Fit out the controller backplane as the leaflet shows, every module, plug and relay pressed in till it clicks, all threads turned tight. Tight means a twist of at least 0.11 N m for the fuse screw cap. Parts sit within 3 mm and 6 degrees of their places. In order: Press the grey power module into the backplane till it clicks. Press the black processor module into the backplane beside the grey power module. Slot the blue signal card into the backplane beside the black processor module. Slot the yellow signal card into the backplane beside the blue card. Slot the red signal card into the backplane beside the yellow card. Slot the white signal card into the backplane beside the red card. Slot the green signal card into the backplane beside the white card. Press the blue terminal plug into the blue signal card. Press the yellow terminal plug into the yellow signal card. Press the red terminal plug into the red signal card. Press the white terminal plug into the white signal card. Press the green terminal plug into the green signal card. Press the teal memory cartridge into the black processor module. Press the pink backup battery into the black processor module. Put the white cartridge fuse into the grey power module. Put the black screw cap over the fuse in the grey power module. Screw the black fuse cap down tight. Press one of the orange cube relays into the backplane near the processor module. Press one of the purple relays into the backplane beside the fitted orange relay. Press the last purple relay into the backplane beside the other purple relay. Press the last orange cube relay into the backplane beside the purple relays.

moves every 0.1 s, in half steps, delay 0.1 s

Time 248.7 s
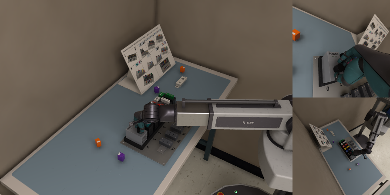C540 R500758491501600499463501593027t515527622i524571623m506568623r491532578l482532570e538706465

Rt500504500i500496500m500496500
Rt500504500i500495500m501500500
R498500502500502500500t500499500
R498500502500506500500t500501500i499500500m500498500
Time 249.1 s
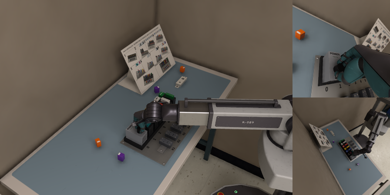C540 R500758491500600499459501591020t515530622i524566623m506565623r491532579l482532570e540706466

R500502502500524500500t501511496i499497499m499493498r500499497l500500499
R500506502498546500500t502520493i498493498m499489496r500499496l501499496
R498506502498574500500t502518494i499492498m500491497
R498506502498592498500t504518493i499490497m500491496r500499496l502499496
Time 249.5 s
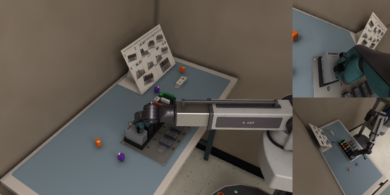C540 R500758491499600499477501597017t514532622i524565623m506564623r491531577l482532569e535706464

R498504502500582498500t507520492i499490497m499490496r500499496l502500496
R498504502500564498500t510522491i498490497m499488495r500499496l501500496
R498504502498536498500t513522491r500499496l501499496
R498502504t514521492r500499496l500499496
